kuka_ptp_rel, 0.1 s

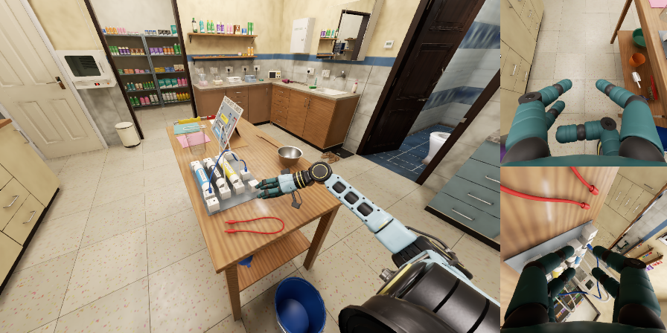R joints -1 55 8 103 101 -61 -90, 515 -305 128, 54 67 -51, -24 70 67, 25, tips 19 -20 131, 19 20 131, -19 20 131, -19 -21 131. L joints 107 81 -84 111 -101 74 -59, 541 377 311, 67 1 -74, 0 -100 -1, 32, tips 19 24 131, 19 -24 131, -19 -37 131, -19 -22 84. Torso joints 654. Base. Head -29 35. Camera 130 -42 571, 72 -39 -58, -48 -88 0

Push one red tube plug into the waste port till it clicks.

R: PTP_REL {A1 1.86, A2 -0.30, A3 -1.98, A4 0.02, A5 -0.67, A6 -1.18, A7 -5.19}
L: GRIP(32.5)
